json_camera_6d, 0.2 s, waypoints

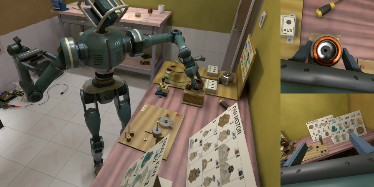R -438 -136 913, 84 38 -38, -53 49 -69, 110. L 365 -68 1267, 46 85 26, -47 49 -74, 76. Base. Camera 804, 3 -82 -57
{"right": {"position": [-0.438, -0.136, 0.913], "rotation": [0.076, -0.785, -0.614, -0.533, 0.489, -0.691], "gripper": 0.110}, "left": {"position": [0.365, -0.068, 1.267], "rotation": [0.751, -0.214, -0.624, -0.472, 0.487, -0.735], "gripper": 0.076}, "base": [0.000, 0.000, 0.000]}

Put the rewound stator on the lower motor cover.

{"right": {"position": [-0.438, -0.136, 0.913], "rotation": [0.076, -0.785, -0.614, -0.533, 0.489, -0.691], "gripper": 0.110}, "left": {"position": [0.364, -0.069, 1.266], "rotation": [0.752, -0.216, -0.623, -0.469, 0.488, -0.736], "gripper": 0.072}, "base": [0.000, 0.000, 0.000]}
